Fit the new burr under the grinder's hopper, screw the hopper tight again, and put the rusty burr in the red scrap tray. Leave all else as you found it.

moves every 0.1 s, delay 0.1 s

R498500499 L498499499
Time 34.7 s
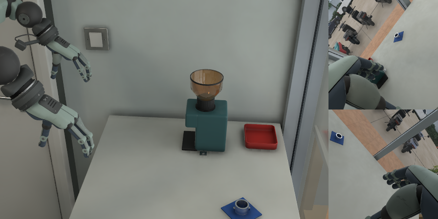C532 R449632430500600501599500485081t513490603i518589604m503590605r489590602e367610410 L431647529500600500401500516081t513510603i518411604m503411605r489410602e368600488

R498498499 L498497499
R498492499e501494501 L499491499e501493501
R498484499e501485499 L499484499e502485500
R498477498e502480501 L498478499e501479500
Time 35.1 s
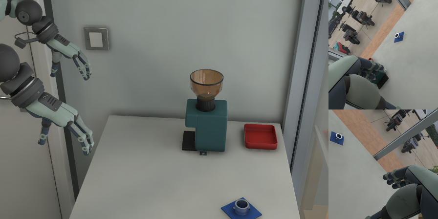C532 R449629430500600500599500485081t513490603i518589604m503590605r489590602e367607411 L432644530500600500401500516081t513510603i518411604m503411605r489410602e368597489

R498473498e502482506 L498473498e499478502
R499474499e502482506 L498473499e499478502
R499477500e502480502 L499477500e501479501
R498478499e502479500 L499478499e502479501
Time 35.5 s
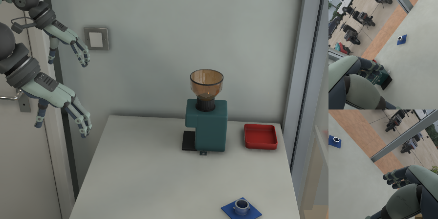C532 R449618430500600500599500485081t513490603i518589604m503590605r489590602e367598412 L431633530500600500401500516081t513510603i518411604m503411605r489410602e367587489

R498479498e501479499 L499478498e502479500
R498479498e501480500 L498478498e501479500
R498479499e502480500 L498479499e501480500
R498479499e502480501 L498478499e502479501
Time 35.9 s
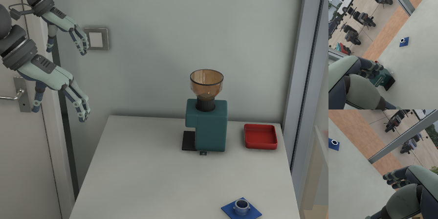C532 R449609430500600501599500485081t513490603i518589604m503590605r489590602e367589412 L431624529500600500401500516081t513510603i518411604m503411605r489410602e367578489

R498480499e502479499 L499479499e502479500
R499484499e501477495 L499483499e504480499
R499491498e501484495 L499491499e504487498
Re501495498
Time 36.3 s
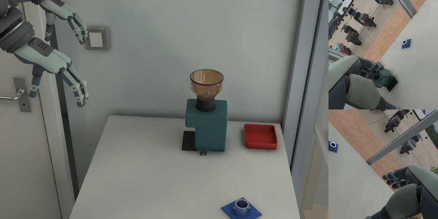C532 R449603430500600500599500485081t513490603i518589604m503590605r489590602e367582411 L431618530500600500401500516081t513510603i518411604m503411605r489410602e368571489

hold
hold
hold
hold
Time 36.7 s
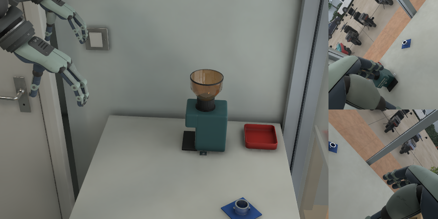C532 R450603430500600500599500485081t513490603i518589604m503590605r489590602e367580410 L432618530500600500401500516081t513510603i518411604m503411605r489410602e368570489

R497499499 B500502497
B500508489
B500516478
B500525467
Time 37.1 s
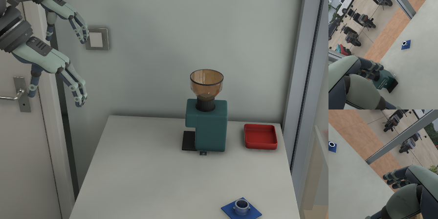C532 R449603428500600501598500482081t513490603i518589604m503590605r489590602e366580412 L434617528500600500402500519081t513510603i518411604m503411605r489410602e370570490

B500532457
B500539447
B500545439
B501551432
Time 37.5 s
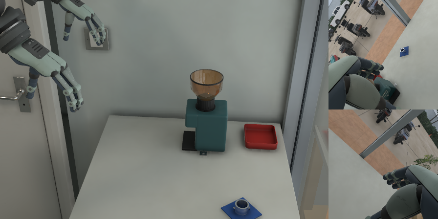C532 R448603425500600501594500467081t513490603i518589604m503590605r489590602e363580421 L448618526500600500406500534081t513510603i518411604m503411605r489410602e379570498

B502554426
B502557422
B502559420
B502560419
